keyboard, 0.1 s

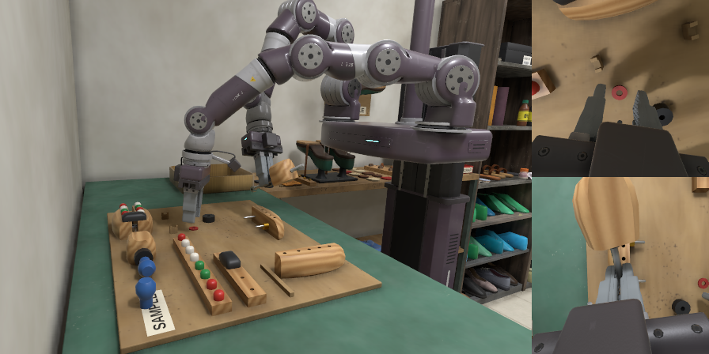R 7 177 833, 15 88 -45, -82 -14 -55, 7. L -168 251 781, -10 99 0, 6 0 100, 36. Base. Camera 298, 1 19 98, 100 -3 0

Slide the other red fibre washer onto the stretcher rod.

R> x7
